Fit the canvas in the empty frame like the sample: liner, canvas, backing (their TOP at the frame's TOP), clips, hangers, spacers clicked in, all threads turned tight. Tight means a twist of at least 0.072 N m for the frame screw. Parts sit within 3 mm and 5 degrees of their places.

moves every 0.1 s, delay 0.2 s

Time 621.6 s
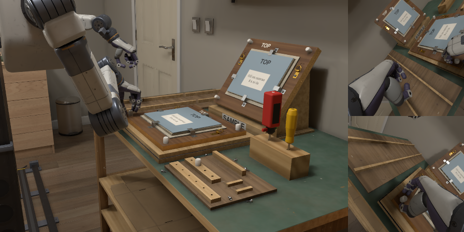C518 R455606602507600503569493572030t515525624i524569625m506571625r490541559l479539554e452582503 L448573649500600500400500499005t518467606i518439608m506457574r490460566l479461560e343519663

R504483494i500499500r500500502
R511477483r500500502l500500502
R520480468l500500502
R528489453499500501500
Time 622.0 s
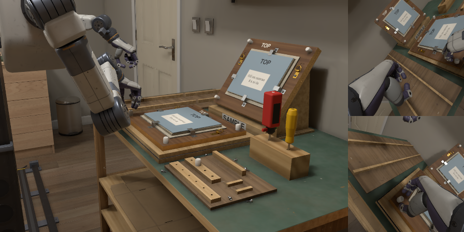C518 R456601600507600503569493572027t515525624i524568625m506568625r490540565l479539557e453581504 L448573650500600500400500499005t518467606i518439608m506457574r490460566l479461560e343519663

R533498444l500500502e520496444
R535500442499500501500e520491438
R535500443499500502500e517487436
R534500442e513482435
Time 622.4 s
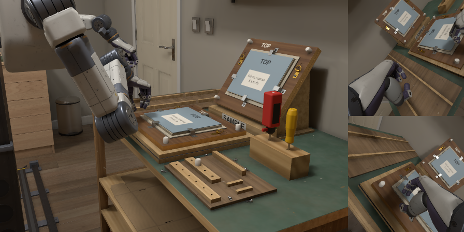C518 R468597580506600503569494573027t515525624i524568625m506568625r490540566l478539559e460581488 L448573649500600500400500499005t518467606i518439608m506457574r490460566l479461560e343519663

R534500443e511477434
R534500442499500501500e509470434
R535500442e507463435
R535500443499500501500
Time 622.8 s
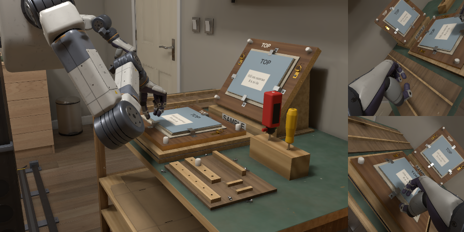C518 R482597556504600502569496573027t515525624i524568625m506568625r490540566l478539560e466573460 L448573649500600500400500499005t518467606i518439608m506457574r490460566l479461560e343519663

R535500442499500501500
R535500442500500502500
R534501443
R535500443499500501500
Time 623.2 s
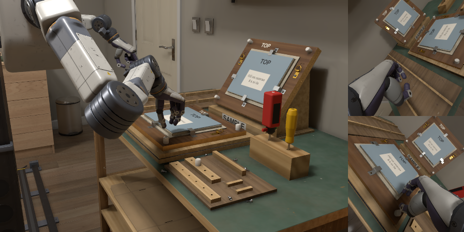C518 R497597532503600501568498573027t515525624i524568625m506568625r490540566l478539560e468556434 L448573649500600500400500499005t518467606i518439608m506457574r490460566l479461560e343519663

R533503446
R530507451
R523512461500500501500
R515517474
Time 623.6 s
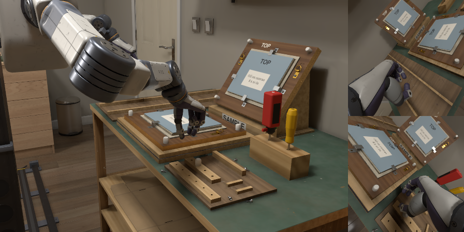C518 R511598509501600500568499573027t515525624i524568625m506568625r490540566l478539560e467531417 L448573649500600500400500499005t518467606i518439608m506457574r490460566l479461560e343519663

R509518485
R505514491
R503508495
hold
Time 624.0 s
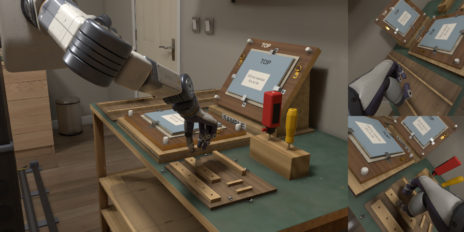C518 R517603499500600500568500573027t515525624i524568625m506568625r490540566l478539560e466523413 L448573649500600500400500499005t518467606i518439608m506457574r490460566l479461560e343519663

R500501500
hold
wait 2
R500507500
R501514499499500500500
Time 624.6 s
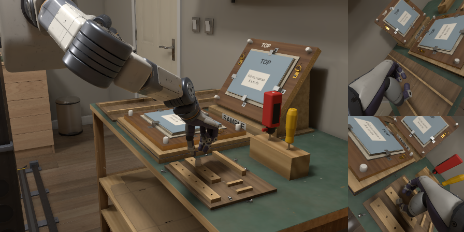C518 R518606498500600500568500573027t515525624i524568625m506568625r490540566l478539560e466524413 L448573649500600500400500499005t518467606i518439608m506457574r490460566l479461560e343519663

R501518499
R500516500
R500510500
hold
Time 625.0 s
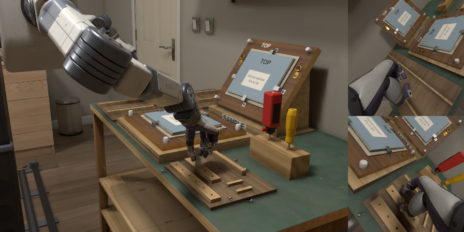C518 R518610498500600499568500573027t515525624i524568625m506568625r490540566l478539560e466527414 L448573649500600500400500499005t518467606i518439608m506457574r490460566l479461560e343519663

R500500500
Rt500504500i500496500m500495500
hold
Ri500496500m500495500
Rt500503500i500496500m500495500
